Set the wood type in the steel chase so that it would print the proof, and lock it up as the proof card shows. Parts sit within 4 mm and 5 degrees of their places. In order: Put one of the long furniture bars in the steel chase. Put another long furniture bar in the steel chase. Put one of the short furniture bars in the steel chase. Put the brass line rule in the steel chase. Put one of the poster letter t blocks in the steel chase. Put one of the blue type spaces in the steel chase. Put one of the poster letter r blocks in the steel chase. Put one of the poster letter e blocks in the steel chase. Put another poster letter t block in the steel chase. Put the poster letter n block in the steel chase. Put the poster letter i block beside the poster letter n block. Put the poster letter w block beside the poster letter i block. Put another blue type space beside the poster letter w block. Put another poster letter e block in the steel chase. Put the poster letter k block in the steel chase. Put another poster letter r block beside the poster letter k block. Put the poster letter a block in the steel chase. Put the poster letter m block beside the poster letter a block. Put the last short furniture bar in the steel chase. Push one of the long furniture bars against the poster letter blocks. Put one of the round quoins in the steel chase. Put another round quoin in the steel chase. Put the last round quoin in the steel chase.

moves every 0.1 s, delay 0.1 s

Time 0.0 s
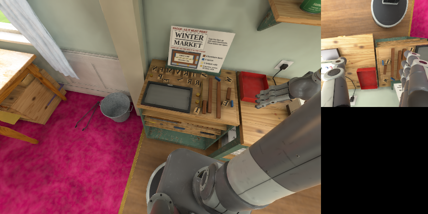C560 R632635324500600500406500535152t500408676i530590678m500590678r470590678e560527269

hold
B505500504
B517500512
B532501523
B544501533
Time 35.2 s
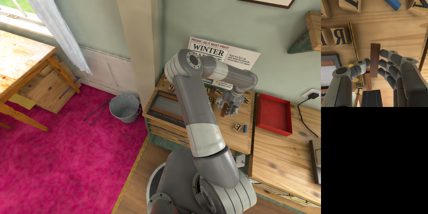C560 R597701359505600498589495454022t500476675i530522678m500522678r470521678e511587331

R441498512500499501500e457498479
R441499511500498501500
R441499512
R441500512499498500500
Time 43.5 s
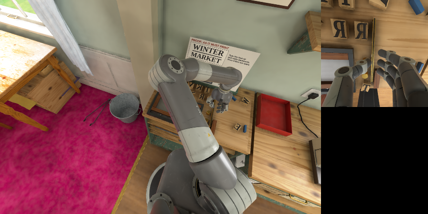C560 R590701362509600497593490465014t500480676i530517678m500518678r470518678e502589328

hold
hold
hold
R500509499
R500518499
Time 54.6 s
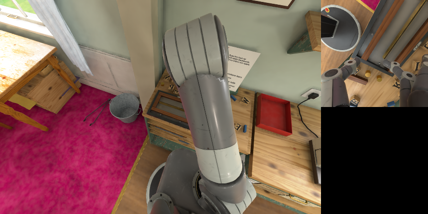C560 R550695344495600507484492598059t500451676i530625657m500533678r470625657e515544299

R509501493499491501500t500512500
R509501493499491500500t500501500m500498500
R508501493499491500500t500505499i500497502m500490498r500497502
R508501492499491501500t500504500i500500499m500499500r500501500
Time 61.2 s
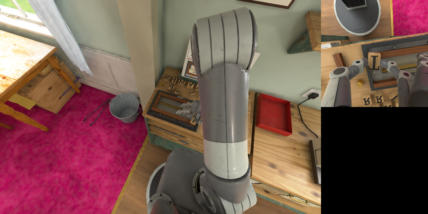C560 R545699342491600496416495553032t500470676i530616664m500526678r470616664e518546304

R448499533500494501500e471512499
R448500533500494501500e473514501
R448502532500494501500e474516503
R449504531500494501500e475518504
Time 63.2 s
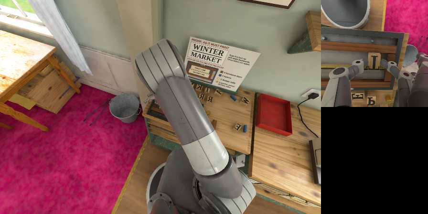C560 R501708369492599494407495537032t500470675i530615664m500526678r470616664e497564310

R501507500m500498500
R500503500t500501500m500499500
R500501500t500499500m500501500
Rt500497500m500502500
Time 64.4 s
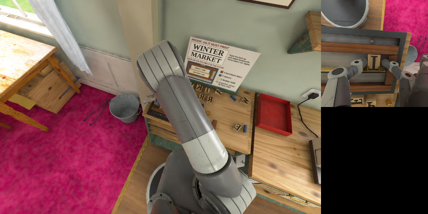C560 R501710369485599496408488537041t500467676i530623658m500532678r470623658e505562313

R504495500506502515500
R496497502504501510500
R489498504i500501499
R485500505
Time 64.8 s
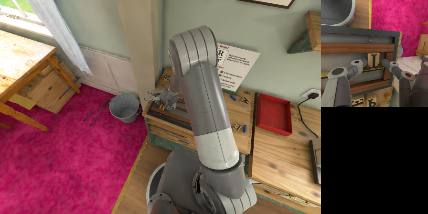C560 R500709370468595503412469537041t500467676i530624657m500532678r470624657e516559316

R486500505
R491500504
R495500502
hold
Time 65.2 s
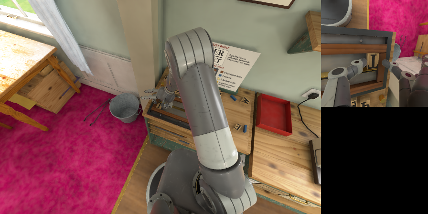C560 R495709372468595503412469537041t500467676i530625657m500532678r470624657e513560316

hold
hold
R501494500t500500501
R502489500
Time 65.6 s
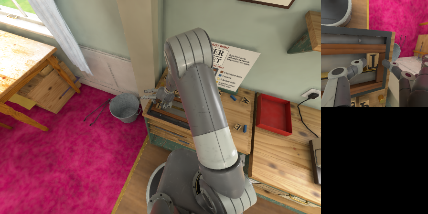C560 R495707372468595503412469537041t500467676i530625657m500532678r470624657e514560316

R502485499e497491491
R504485497500501500500t500504500m500495500
R514489491500506499500t500508500m500492500
R530494483499512499500t500503499i500497502m500496499r500498502
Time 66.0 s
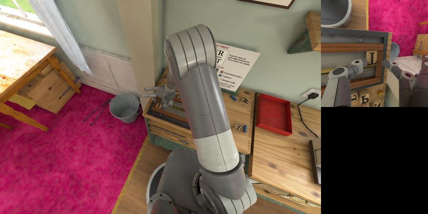C560 R500702369469595506415470542032t500471676i530625657m500527678r470624657e515555311

R546495477499518499500t500504500i500501500m500497500r500501500
R557495475499523498500t500506500m500494500e520482489
R562496475498527498500t500505500i500502499m500495500e519485490
R563497478498528498500t500505500m500495500e520488492
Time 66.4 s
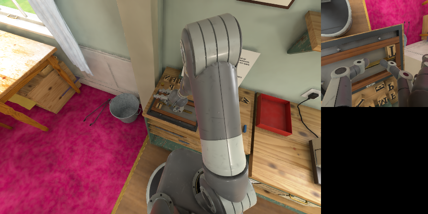C560 R525700358474596514436472571023t500476676i530626656m500522678r470625657e524547307

R563498481497528498500t500503499i500497503m500496499r500498502
R561498484497528498500t500501500i500499501m500499500r500499500
R559499488497528498500t500501500m500499500
R558499491497528498500i500501499e510501503
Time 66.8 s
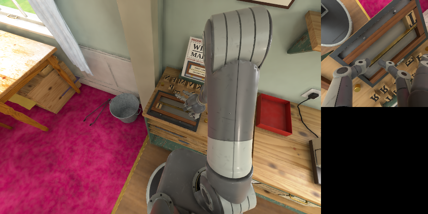C560 R549699353483597519467476591019t500477676i530624658m500520678r470622660e533544306

R557499495497528499500r500505496e507504506
R555499498497528499500r500505496e507507509
R553499503497529499500e505509513
R552499506497528499500e503513516
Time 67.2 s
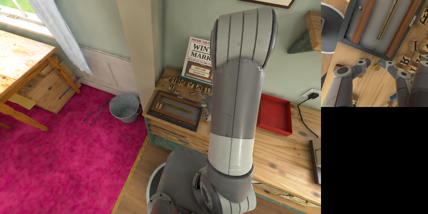C560 R577699352493598520515481597018t500478676i530623658m500520678r470624658e536547310

R551500509498528500500i500502498e502517518
R550500513498528500500
R548500517497528500500
R546501520498528501500
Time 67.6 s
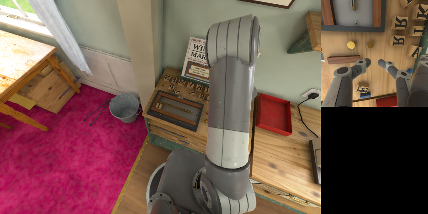C560 R597699357500598518551485585018t500478676i530623659m500520678r470625657e537556319

R545501523498529501500
R544501526498528501500
R542502530499523501500e509535523
R541502533500518500500e514535521
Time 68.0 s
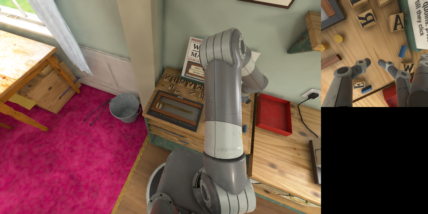C560 R619699370504599513583489555018t500478676i530623659m500520678r470625657e541571330

R538502535501510500500e520531516
R534503535
R526503532
R517503526
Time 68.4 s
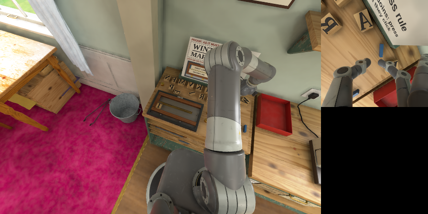C560 R631701383504599512586490550018t500478676i530623659m500520678r470625657e551584336

R508501515
hold
hold
R499500500
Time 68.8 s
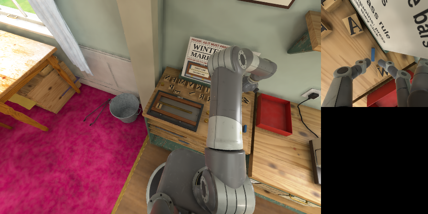C560 R634701387505599513586489550018t500478676i530623659m500520678r470625657e553587337

hold
hold
R500508501
R500518501
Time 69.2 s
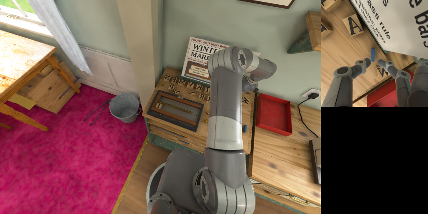C560 R633702387505599514586489550018t500478676i530623659m500520678r470625657e553587337

R500521501
R500519500
R500513500
R500509500t500503500i500502498m500497500e498509503
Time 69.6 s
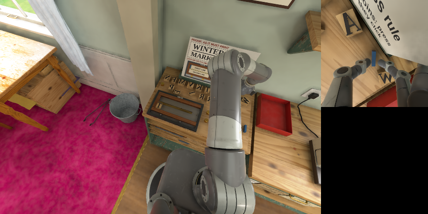C560 R633711388505599513586489550018t500478676i530623659m500520678r470625657e555592338

R500506500t500502499i500500499m500497499r500499501e497506502
R500504500t500503500i500502498m500498500r500500499e499503501
Rt500502499i500502498m500497499r500499501e500501500
Rt500499500i500505496m500501500r500500499
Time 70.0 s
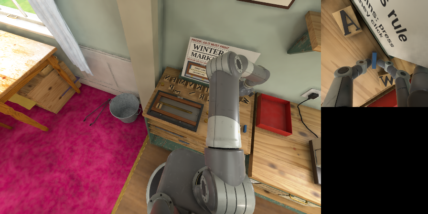C560 R633713388505599514586489550012t500481675i530621661m500517678r470622659e554594339

Rt500501500i500503498m500498500r500501499
Rt500502501i500504496m500498501r500503497
Rt500504501m500496501
Rt500504500m500496500
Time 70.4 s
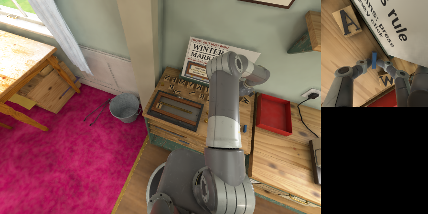C560 R633712388505599514586489550009t500482676i530622660m500515679r470621660e554594339

Rt500501500m500494500
Rt500502499i500502498m500496498r500502498
Ri500501499r500500499
Ri500500499r500499500
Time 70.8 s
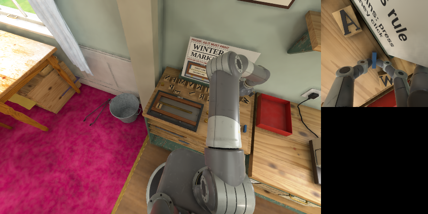C560 R633712388505599514586489550008t500482676i530620661m500514678r470620661e554594339

Ri500500499
hold
Ri500503498m500497499r500504497
hold
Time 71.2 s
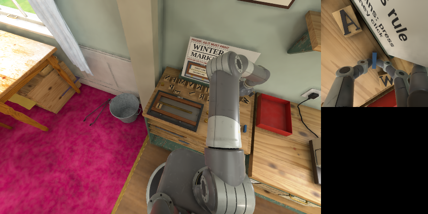C560 R633712388505599514586489550008t500482676i530616665m500514678r470616664e554594339

R500499500
R500496500
R500493500
R500490500
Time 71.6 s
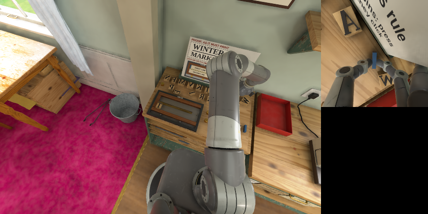C560 R633711388505599514586489551008t500482676i530618663m500514678r470620661e554593338

R499487500
R499484500
R498485499499501500500
R492489492499503500500
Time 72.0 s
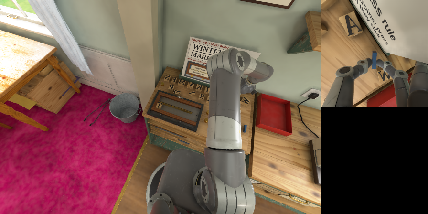C560 R633705387505599513586489550008t500482676i530618663m500514678r470620661e553589338

R484492485500504500500
R473494480500507500500
R464494478500509500500
R457495478499510500500e457484491
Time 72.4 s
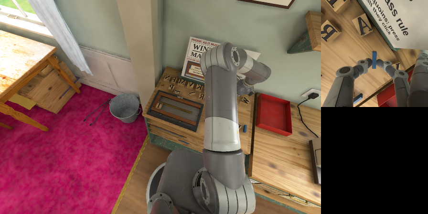C560 R622702379507599513590488541008t500482676i530618663m500514678r470620661e541581335

R454496479499511500500e454487490
R452497481499511500500e454489488
R451498484499511501500e455492486
R450498487499511500500
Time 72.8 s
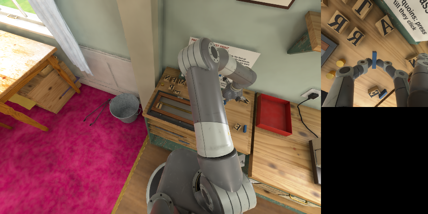C560 R598700370509599511597488523008t500482676i530618663m500514678r470620661e521575329

R449498489499511500500
R448499492500511500500
R447500495500511501500
R446500498499511501500e455507477
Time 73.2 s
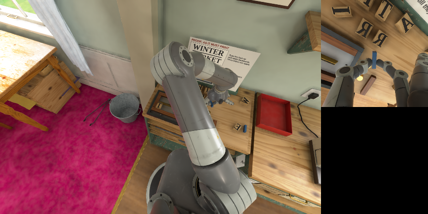C560 R578699367511599511599488508008t500482676i530618663m500514678r470620661e501574320

R445500501499511500500e454511475
R443501504499510500500e456512473
R442502506499510501500
R442502509500511500500
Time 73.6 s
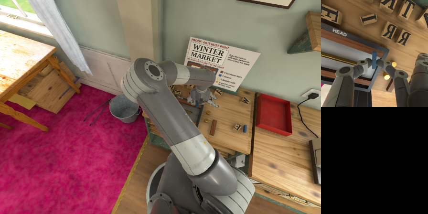C560 R549700369512599507599489489008t500482676i530618663m500514678r470620661e481579308

R441502511500511500500
R438502514500511501500e470521476
R438503517500511501500
R439505519500510500500
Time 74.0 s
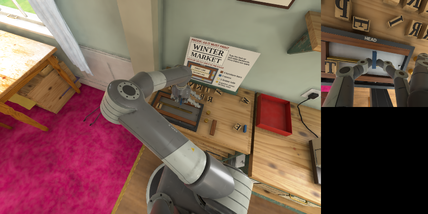C560 R525701375513599505596488474008t500482676i530618663m500514678r470620661e468588297

R443505520500509500500
R454505518500508501500
R466504516500506501500e495516499
R483502509e497511500
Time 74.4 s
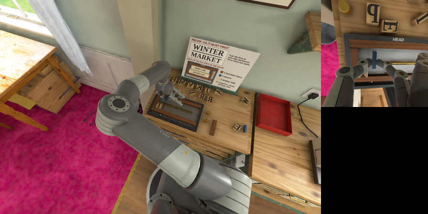C560 R504703382515599503592488462008t500482676i530618663m500514678r470620661e463597294

R495501503
hold
hold
R501500500501500501500
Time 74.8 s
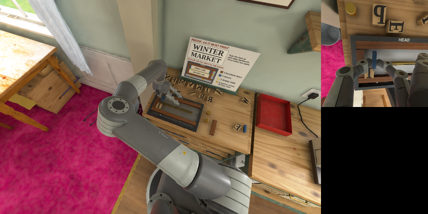C560 R503703383514599503592488462008t500482676i530618663m500514678r470620661e463599294

hold
R501501499
R501504500500499500500
R501508500
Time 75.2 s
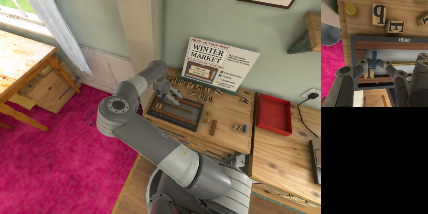C560 R503704383513599504592489462008t500482676i530618663m500514678r470620661e463599294

R501510500
R501511499
R500511499
R500511499
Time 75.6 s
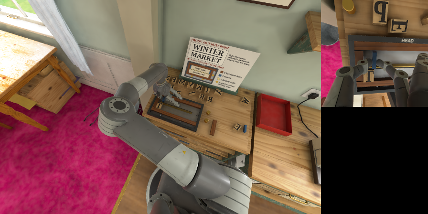C560 R503709383513599504592489462008t500482676i530618663m500514678r470620661e463601295

R500509500
R500505500t500501500i500501499m500499500
R500502500t500501500i500501500m500499500
Rt500498500m500502500
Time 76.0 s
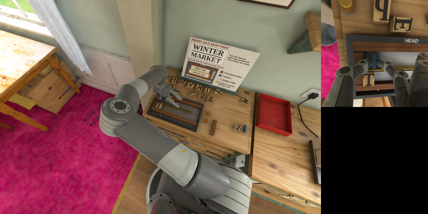C560 R503712383513599504592489462009t500482676i530617663m500515678r470620661e463603296

Rt500497500i500501499m500503500
Rt500495500m500504500
Ri500499501
Rt500495500i500499501
